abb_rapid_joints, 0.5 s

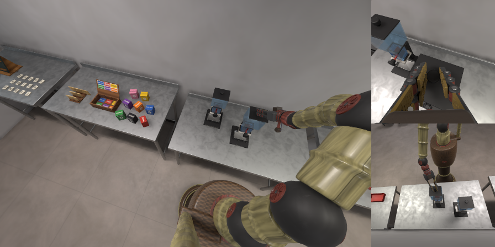R joints 22 16 36 97 -87 -29 49, 682 -120 1172, 62 27 -73, 40 -91 0, 28. Torso joints 456. Base. Camera 43 208 1930, 47 15 -87, 29 -96 0
MoveAbsJ [22.4,15.7,35.6,97.3,-87.3,-29.5,49.5], vmax, fine, tool0;
g_MoveTo 27.6;
Set_torso [455.9];
Set_base [0.0,0.0,0.0];

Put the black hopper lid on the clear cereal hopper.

MoveAbsJ [22.0,15.5,35.8,97.4,-86.9,-29.3,49.4], vmax, fine, tool0;
g_MoveTo 18.2;
Set_base [0.1,0.0,0.0];
